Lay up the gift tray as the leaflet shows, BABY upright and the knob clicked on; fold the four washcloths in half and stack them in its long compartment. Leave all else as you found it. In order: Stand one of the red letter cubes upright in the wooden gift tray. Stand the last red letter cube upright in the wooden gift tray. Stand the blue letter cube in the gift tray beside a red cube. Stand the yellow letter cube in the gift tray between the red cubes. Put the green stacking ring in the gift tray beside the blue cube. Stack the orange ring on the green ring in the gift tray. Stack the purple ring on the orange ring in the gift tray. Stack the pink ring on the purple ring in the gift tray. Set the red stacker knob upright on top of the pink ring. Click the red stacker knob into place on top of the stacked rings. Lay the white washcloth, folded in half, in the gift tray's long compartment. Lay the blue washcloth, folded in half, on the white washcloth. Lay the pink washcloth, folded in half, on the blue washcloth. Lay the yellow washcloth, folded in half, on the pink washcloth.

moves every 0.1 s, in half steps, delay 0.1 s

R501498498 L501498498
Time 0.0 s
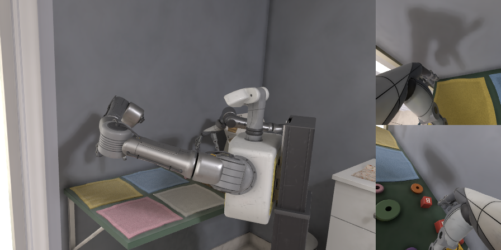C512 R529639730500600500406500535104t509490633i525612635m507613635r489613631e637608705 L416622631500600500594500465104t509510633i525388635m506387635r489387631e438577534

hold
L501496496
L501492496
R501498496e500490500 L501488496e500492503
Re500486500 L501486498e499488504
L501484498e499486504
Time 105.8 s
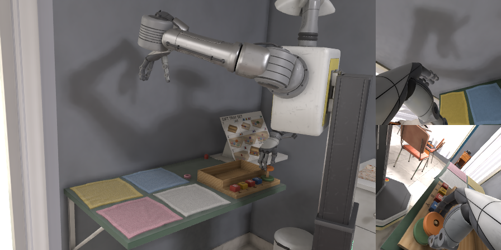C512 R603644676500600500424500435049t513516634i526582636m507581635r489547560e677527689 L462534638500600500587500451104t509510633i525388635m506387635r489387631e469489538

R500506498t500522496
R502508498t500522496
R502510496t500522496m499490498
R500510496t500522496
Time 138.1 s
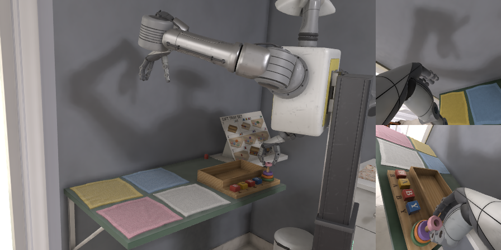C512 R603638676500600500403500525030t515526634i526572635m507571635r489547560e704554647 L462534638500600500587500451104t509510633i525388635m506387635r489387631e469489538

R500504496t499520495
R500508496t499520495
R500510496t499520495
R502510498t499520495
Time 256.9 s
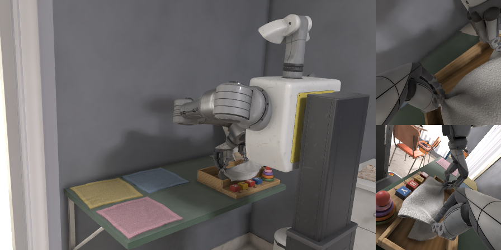C512 R578641699502600497424500435000t517541634i518560634m507549569r489546561e646539676 L545644666501600498564498423000t519451632i525438636m506439635r489446632e496563595

R484520514503500502500 L484516514507500504500t503474486
R487522513503500502500 L485516512507500504500t503474486
R485522512505500503500 L485518512507500504500t503474486
R487522513 L488518512507500504500t503474486
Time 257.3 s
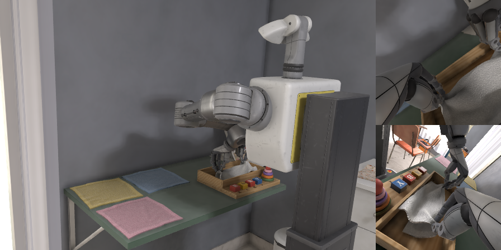C512 R575646703501600499424500435000t517541634i518560634m507549569r489546561e642544677 L542648670498600502564503423000t519451632i525438636m506439635r489446632e497565595

R485522512503500502500 L488518512507500504500t503474486
R487522513505500503500 L488520512506500506500t503474486
R488522512 L489520510506500506500t503474486
R490520508503502502500 L490518508507500504500t503474486
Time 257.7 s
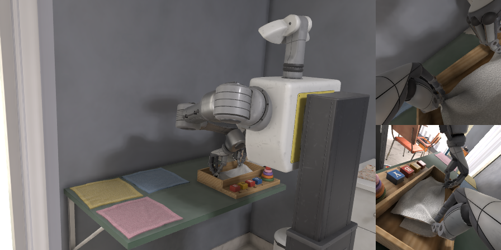C512 R572651706499600501424500435000t517541634i518560634m507549569r489546561e639549677 L539652673495600506563508423000t519451632i525438636m506439635r489446632e499567595

R491518506503500502500 L491516506505500503500t503474486
R492516505503500502500 L492514505505500503500t503474486
R493512503503500502500 L496510502t503474486
R496508502 L496506502503500502500t503474486
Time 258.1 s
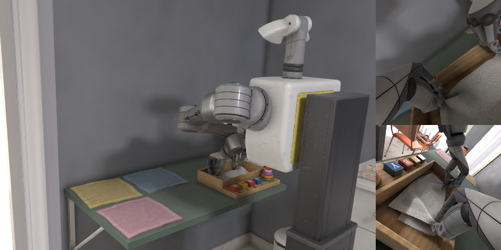C512 R571655708498600503424500435000t517541634i518560634m507549569r489546561e636553677 L537656675492599509563512423000t519451632i525438636m506439635r489446632e501570595

R497502501 Lt503474486
R498498499502500501500 Lt503474486
L498498496t503474486
Lt503474486
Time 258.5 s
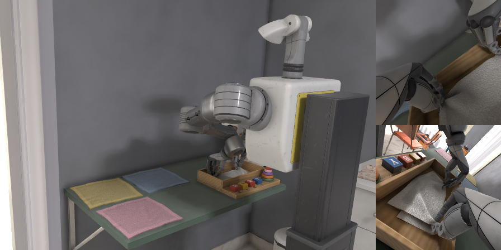C512 R570657709497600504424500435000t517541634i518560634m507549569r489546561e635555677 L537657676491599511563514423000t519451632i525438636m506439635r489446632e502570595

R500498496 Lt503474486
Lt503474486
R499498497502500501500 Lt503474486
R497498501507500504500 L501500498t503474486
R495498504509500508500 Lt503474486
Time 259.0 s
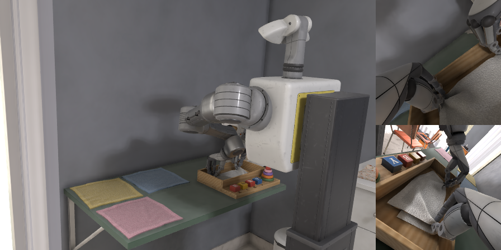C512 R570657710496600505424500435000t517541634i518560634m507549569r489546561e636555677 L536657676491599511563514423000t519451632i525438636m506439635r489446632e502570595

R495498504509500508500 Lt503474486
R495498504509502508500 L498498499t503474486
R495500504509502508500 L498500499t503474486
R495500504509500508500 Lt503474486
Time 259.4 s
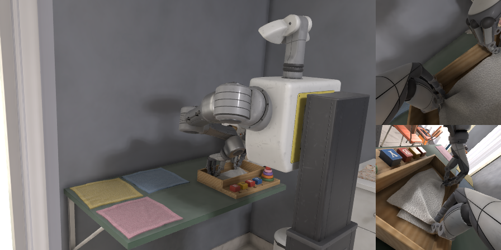C512 R568657711491599511424500435000t517541634i518560634m507549569r489546561e638555676 L536657676491599511563514423000t519451632i525438636m506439635r489446632e502570595

R495500504511500509500 Lt503474486
R496498502 Lt503474486
Lt503474486
R498498499502500501500 L498500499t503474486
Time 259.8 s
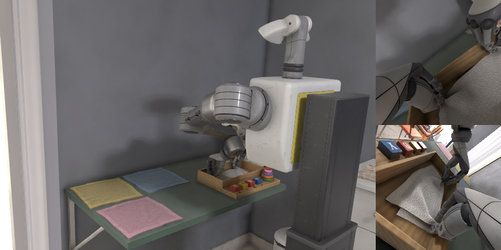C512 R567657713486598517423500436000t517541634i518560634m507549569r489546561e641556675 L536657676491599511563514423000t519451632i525438636m506439635r489446632e502571595

R499498497 L498500499t503474486
Lt503474486
Lt503474486
R500494496498500499500 L502496497t503474486
R501490494497500498500 L503490495498500499500t503474486
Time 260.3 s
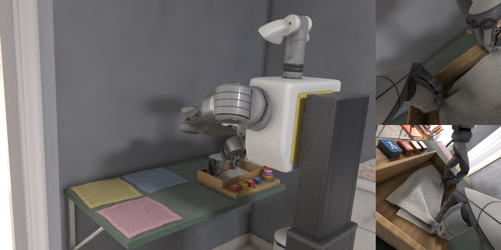C512 R567657713486597517423500436000t517541634i518560634m507549569r489546561e641556675 L536658677491599511563514423000t519451632i525438636m506439635r489446632e502571595

R505482491496500495500 L502484492497500498500t503474486
R508476486494500494500e492478505 L504478490496500495500t503474486
R510468483493500493500 L508472486496500495500t503474486
R513462480489500491500 L510468483494498494500t503474486
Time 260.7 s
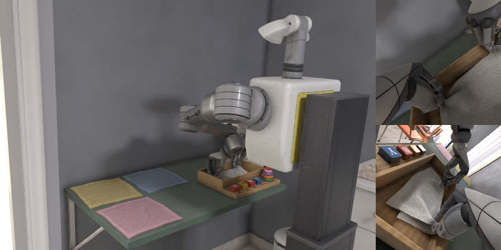C512 R568655712488598515424500436000t517541634i518560634m507549569r489546561e641553676 L537656676492599509563512423000t519451632i525438636m506439635r489446632e501569595

R516460477489498491500t500507498i501494498 L513466482493500493500t503474486
R516460477489498491500t500507498 L512466484491500495500t503474486e489492498
R519462476489500491500t500509498i501493498m500500499 L513466482491500495500t503474486e491492499
R517462475491500492500t501511497i502491497 L514466481493500493500t503474486
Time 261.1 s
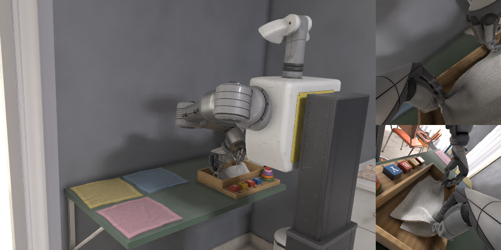C512 R572648707494600507424500435000t517541634i518560634m507549569r489546561e642546676 L540649673497600504564505423000t519451632i525438636m506439635r489446632e498566595

R517462475491500492500t501512496i502489496r500501499 L515466479494500494500t503474486
R519464472491500492500t501511496i502490496 L515468476494500494500t503474486
R521466473491500495500t501509497i501491497 L516470477493500496500t503474486
R522468471494500494500t501507498i501493498 L518470478493500496500t503474486
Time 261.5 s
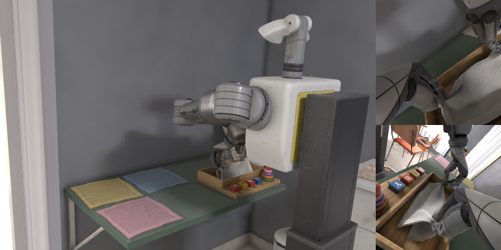C512 R576640702500600501424500435000t517542634i518560635m507549568r489547560e645539676 L543643669501600500564499423000t519451632i525438636m506439635r489446632e495563595

R522468471493500493500t500506498i500494498 L519472476493500496500t503474486
R523470470493500493500t500506498 L518474474494500494500t503474486
R523470470491500495500t501508497i501492497 L518476474494500494500t503474486
R523472470493500496500t501507498i501494498 L518476474494500494500t503474486
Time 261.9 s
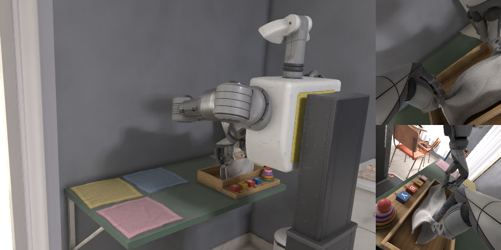C512 R581634697504600496424500435000t517541634i517560635m507549568r489547560e650534674 L547637664504600495564494423000t519451632i525438636m506439635r489446632e494560595

R523472470493500496500t501507498r500499501 L520476475495500497500t503474486
R522474471494500494500t501507498 L518478474495500497500t503474486
R520478475494500494500t501507498m500500501 L518482478495500497500t503474486
R515482479t501507498 L513484482t503474486
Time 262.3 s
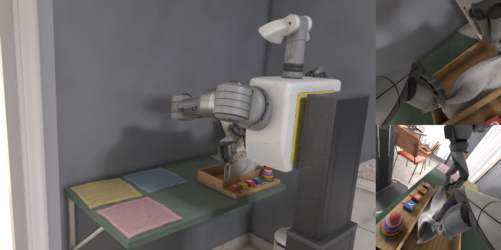C512 R586629691507599492424500435000t517541634i518560635m507549568r489546561e654529672 L551633659507599492563489423000t519451632i525438636m506439635r489446632e493558595

R511486481497500498500t501507498 L512488484497500498500t503474486
R509488485t501507498 L508490486t503474486
R506492490497500498500t501507498 L504494490498500499500t503474486
Rt501507498 Lt503474486
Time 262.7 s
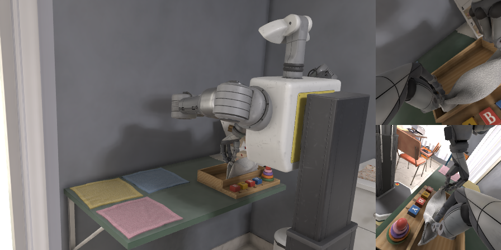C512 R588626688509599490424500435000t517541634i518560635m507549569r489546561e657527671 L553630656508599490563487424000t519451632i525438636m506439635r489446632e493557595

Rt501507498 Lt503474486
Rt501507498 Lt503474486
Rt501507498 Lt503474486
Rt501507498 Lt503474486
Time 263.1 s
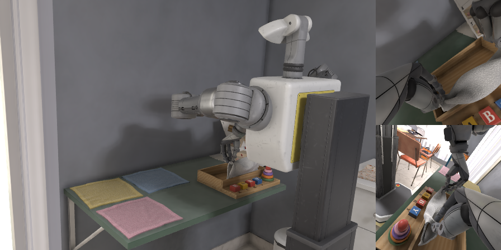C512 R589626687509599489424500435000t517541634i518560635m507549569r489546561e657527671 L553630656509599489563486424000t519451632i525438636m506439635r489446632e493557595

Rt501507498 Lt503474486
Rt501507498 Lt503474486
Rt501507498 Lt503474486
Rt501507498 Lt503474486
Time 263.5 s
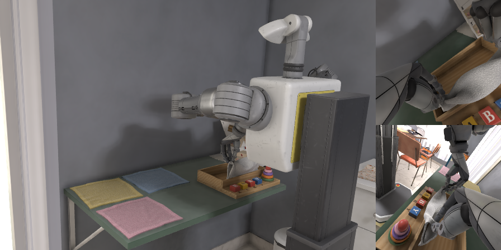C512 R589626687509599489424500435000t517541634i518560635m507549569r489546561e657527671 L553630656509599489563486424000t519451632i525438636m506439635r489446632e493557595

R499498497t501507498 L499500497t503474486
R498502499t501507498 L499504497t503474486
R496506502t501507498 L498508499t503474486
R492512505499500497500t501507498 L496512502t503474486
R491516506498500496500t501507498 L494516506t503474486
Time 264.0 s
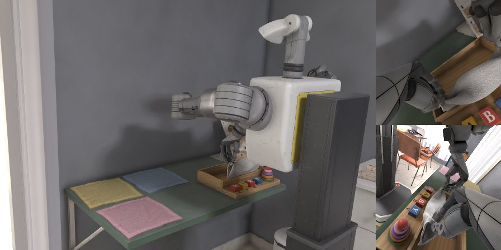C512 R588627688509599489424500435000t517542634i518560635m507549569r489546561e656528671 L553632656509599489563486424000t519451632i525438636m506439635r489446632e493557595

R488520509496500495500t501507498 L491520506t503474486e502518497
R487520513496500495500t501507498e462520517 L488520509503500499500t503474486e502520497
R484520514t501507498e457522516 L487518511t503474486e502518497
R483518516497500498500t501507498 L485518512502500501500t503474486
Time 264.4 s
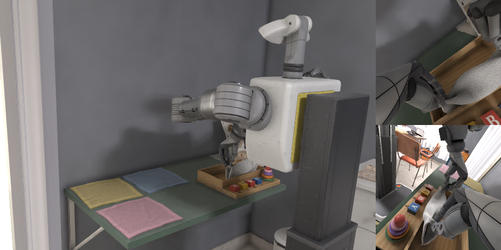C512 R586631690512598486424500435000t517542634i518560635m507549569r489546561e651531674 L552635658509599490563486424000t519451632i525438636m506439635r489446632e494560595

R484518514496500495500t501507498 L487516513502500501500t503474486
R484518514496500495500t501507498 L486516515503500502500t503474486
R484520514496500495500t501507498 L484516514503500502500t503474486
R486522515498500496500t501507498 L484518514503500502500t503474486
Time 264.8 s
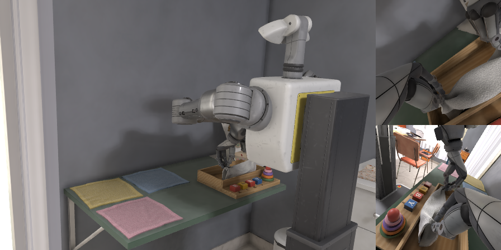C512 R583636694515597482424500435000t517542634i518560635m507549569r489546561e643535676 L548640662508599491563488424000t519451632i525438636m506439635r489446632e494562594

R486522515498500496500t501507498 L484516514t503474486
R485520512498500496500t501507498 L484516514503500502500t503474486
R487522511496500495500t501507498 L486518515503500502500t503474486
R488524512496500495500t501507498 L486520515503500502500t503474486
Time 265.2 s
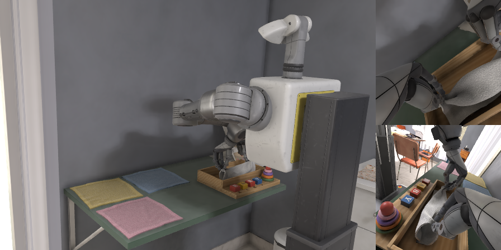C512 R580641697518596480424500435000t517542634i518560635m507549569r489546561e636541678 L545644666506600493564490423000t519451632i525438636m506439635r489446632e495564594

R488524512495500497500t501507498 L484520514503500502500t503474486
R488524509497500498500t501507498 L484518514505500503500t503474486
R488524509498500496500t501507498 L485518512505500503500t503474486
R489524510498500496500t501507498 L488520512505500503500t503474486
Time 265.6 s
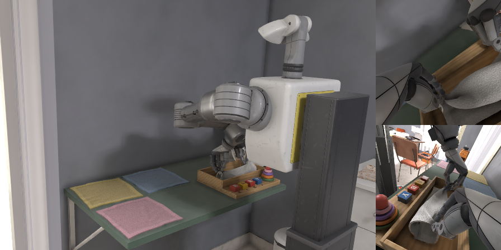C512 R578647700520595476424500435000t517542634i518560635m507549569r489546561e630548678 L542648669504600495564493423000t519451632i525438636m506439635r489446632e496566594

R490524508498500496500t501507498 L487522511t503474486
R490526508498500496500t501507498 L488522512505500503500t503474486
R490524508498500496500t501507498 L489520510t503474486
R492522505t501507498 L490516508505500503500t503474486
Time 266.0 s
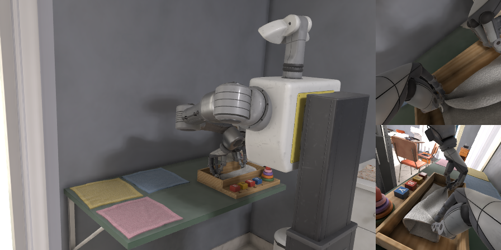C512 R576652703523594473424500435000t517542634i518560635m507549569r489546561e623556678 L540653672503600497564496423000t519451632i525438636m506439635r489446632e498568594

R493516503499500497500t501507498 L491514506t503474486
R497512501t501507498 L493510503503500502500t503474486
R498510499t501507498 L496508502503500502500t503474486
R498506499500498500500t501507498 L497504501t503474486
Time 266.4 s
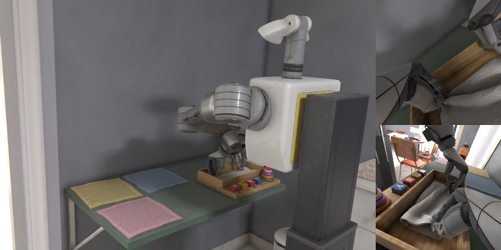C512 R575656704524593472424500436000t517542634i518561635m507549569r489546561e618563677 L538656674501600499564499423000t519451632i525438636m506439635r489446632e500570594

Rt501507498 L499502497t503474486
Rt501507498 Lt503474486
Rt501507498 Lt503474486
R501496494t501507498 L499498497t503474486
Rt501507498 Lt503474486
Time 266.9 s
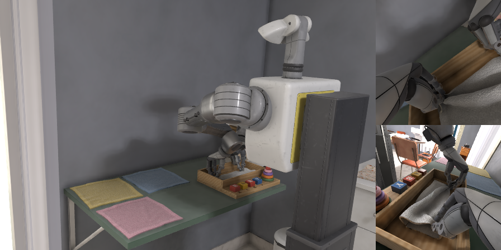C512 R574657704524593472424500435000t517542634i518561635m507549569r489546561e616565676 L538657675501600500564500423000t519451632i525438636m506439635r489446632e500570594

Rt501507498 Lt503474486
R500492496t501507498 L499494497t503474486
R500486496503502502500t501507498 L499488497t503474486
R500476496507502504500t501507498 L499480497501500503500t503474486
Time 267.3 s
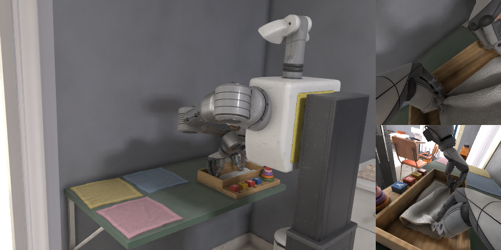C512 R574657704524593472424500435000t517542634i518561635m507549569r489546561e616565676 L538657675501600500564500423000t519451632i525438636m506439635r489446632e500570594

R500464496509500508500t501507498 L500470496t503474486
R499452497510500511500t501507498 L501460498503500502500t503474486e493488500
R499444497513500513500t501507498 L498450499503498502500t503474486
R499438497515502514500t501507498 L497446498t503474486
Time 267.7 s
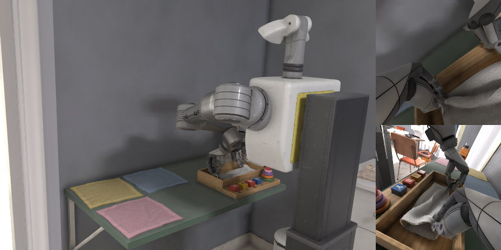C512 R574651704520595478424500435000t517542634i518561635m507549569r489546561e623555678 L538652675499600501564501423000t519451632i525438636m506439635r489446632e499567595

R498436499515502514500i501493498 L498444499502500504500t503474486
R498436499515500514500 L496444502t503474486
R495438501515500514500t501507498e534452498 L496444502502500504500t503474486
R493438503513500513500t501507498 L492444505503500502500t503474486
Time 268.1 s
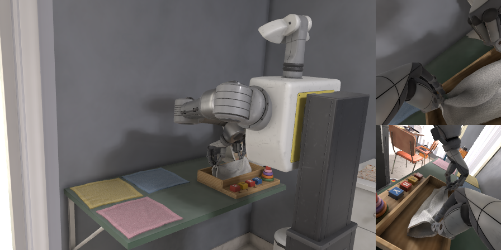C512 R573639705510599488424500436000t517542634i518560635m507549569r489546561e634542678 L537641675497600503564504423000t519451632i525438636m506439635r489446632e496561595

R493440503513500513500t501507498 L492444505505500503500t503474486
R493440507513500513500t501507498 L490446508505500503500t503474486
R491442511514500511500t501507498 L489448510504500505500t503474486
R485444517514500511500t501507498 L486450515504500505500t503474486
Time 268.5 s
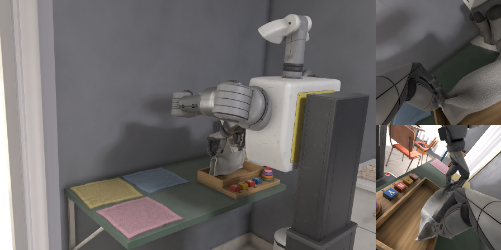C512 R571627707501600499424500436000t517541634i518560635m507549569r489546561e642533676 L535630677495600506564508424000t519451632i525438636m506439635r489446632e494554596

R479450520515500514500t501508498 L480456521506500506500t503474486
R473462526515500514500t501508498 L472466527507500507500t503474486
R470474533513500513500t501508498 L467478534507500507500t503474486
R467488538513500510500 L466492536509500505500t503474486e508508502
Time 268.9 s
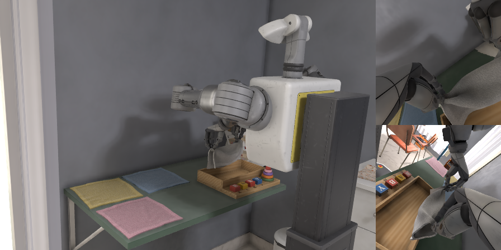C512 R567617712492599509424500436000t517542634i518560635m507549569r489546561e645529675 L531621682491599510564513424000t519450632i525438636m506439635r489446632e493548597

R465502537513500510500t501508497 L466508536509500505500t503474486e511518502
R472520527511500509500t501509497i501492497 L472524527509500505500t503474486e513528501
R487536511t501510497i502490497 L485538512t503474486e516530500
R501548494t501512496i502488496m500500499 L503548495t503474486
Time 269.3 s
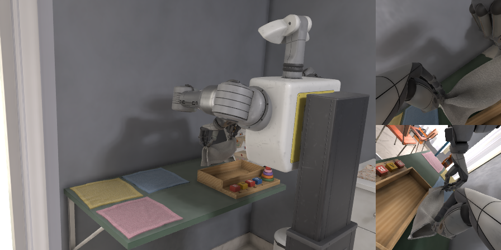C512 R560618720486598517424500435000t517542634i518560635m507549569r489546561e641533677 L524623690487598514563519425000t519450632i525438636m506439635r489446632e495550597

R513550482t501510497i501490497r500501499 L514548481t503474486
R521546473t501508498i501493498 L521542473500500500500t503474486
R526538465502500501500 L525532466498500499500t503474486
R532530459t501509497i501492497m500500501r500500501 L530526462497500498500t503474486
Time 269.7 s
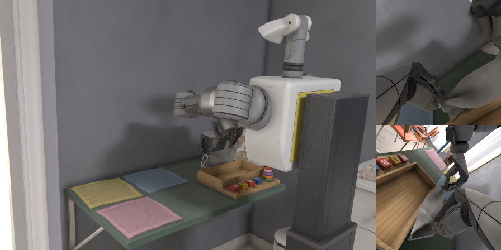C512 R562628718485597518424500435000t517541635i517560635m507549568r489547560e642538677 L526632688487598515563520425000t519450632i525438636m506439635r489446632e497556597

R533526457502500501500t501509497r500499501 L529522459498500496500t503474486
R533526457502500501500t501509497 L531522460496500495500t503474486
R533526457502500501500t501509497i501492498 L529520459493500496500t503474486
R536528456502500501500t501509497 L531522460493500496500t503474486
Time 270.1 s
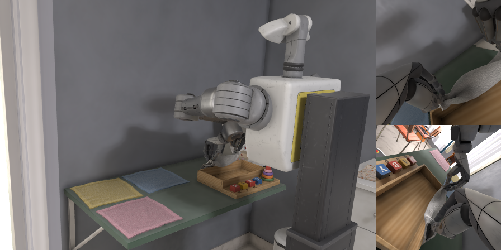C512 R568634711484597519423500436000t517542635i517560635m507549569r489546561e650539674 L533638681489598513563517424000t519450632i525438636m506439635r489446632e497559596

R533528457501500503500t501509497 L530522462493500496500t503474486
R533528457501500503500t501510497 L529524464494500494500t503474486e507526497
R532530459503500502500t501510497e525510490 L528526466494500494500t503474486e506528494
R531534460503500502500t501510497 L526530465494500494500t503474486e508528495
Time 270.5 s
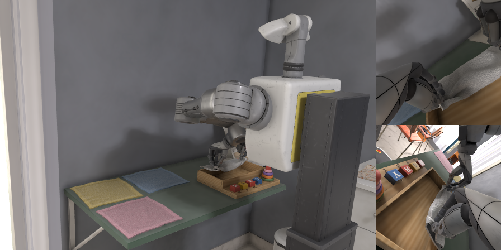C512 R575641702483596520423500436000t517541635i517559636m507549569r489546561e658540671 L539643673492599509564512424000t519450632i525438636m506439635r489446632e497562596

R530536462t501510497 L525530466491500495500t503474486e512526496
R528538466502500501500t501510497 L523534470491500495500t503474486
R526536469503500502500t501510497 L520532475494500494500t503474486
R521536473503500502500t501510497 L516532477494500494500t503474486
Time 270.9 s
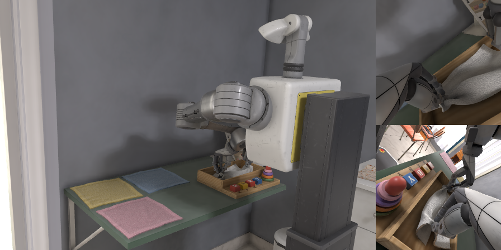C512 R582648695482596522423500436000t517541635i517559636m507549569r489546561e663543669 L545650667496600504564505423000t519451632i525438636m506439635r489446632e499567595

R516530477t501510497 L511526481t503474486
R511524481502500501500t501510497 L508520486497500498500t503474486
R508518486t501510497 L506514490497500498500t503474486
R506510490t501510497 L505510491t503474486
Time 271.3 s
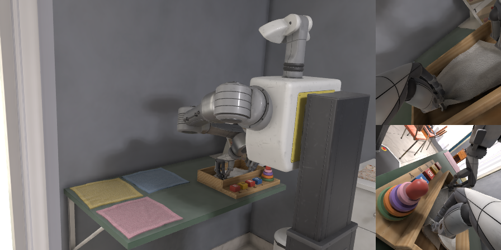C512 R585655691481595523423500436000t517541635i517559636m507549569r489546561e666547667 L547656663499600501564501423000t519451632i525438636m506439635r489446632e500571594

Rt501510497 Lt503474486
Rt501510497 Lt503474486
R499498497t501510497 Lt503474486
Rt501510497 Lt503474486
Rt501509497i501494497m500499501r500500501 Lt502477488i496520491m499509495r499499500
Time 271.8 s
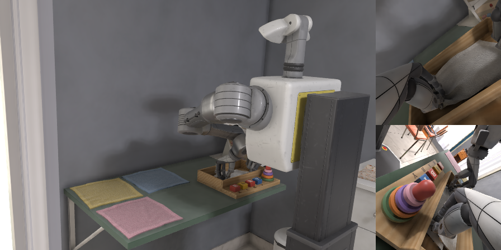C512 R586657690481595523423500436000t517541635i517559636m507549569r489546561e667548667 L548657662499600500564500423000t519451632i525438636m506439635r489446632e500572593

Rt500502499i500500499m500500502r500499504 Lt500491495i498510495m500503497r499493500
Rt499493499i499508500m500499508r500497507 Lt498510501i499498498m500494499r500491500
Rt498489500i499510500m500499510r500498508 Lt497517502i500493499m501491500r500487500
Rt498489500i499511500r500499506 Lt497519503i499492500m500491501r500490500
Rt499494500i499506500m499499504r500500504 Li500494501
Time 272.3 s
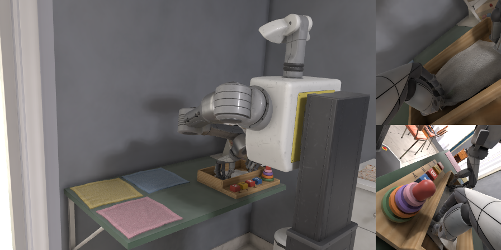C512 R586657690481595523423500436004t516536634i517565635m507547576r489543568e667548667 L548657662499600500564500423006t517458632i525436634m506435634r489437632e500572593

Rt500499500m499500501 Lt499504501m500499501r500497500
hold
hold
Lt500499500
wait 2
L499496497
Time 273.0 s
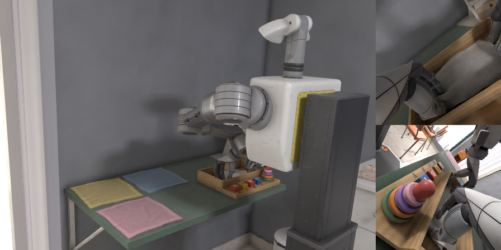C512 R586657690481595523423500436012t515531634i516571635m506547580r489543572e667548667 L548657662499600500564500423022t515469634i525430635m507430636r488430632e500572593

R499492497 L499492497
R499488497 L499486497
R498482499 L497480498
R497480498497500501500 L497476498
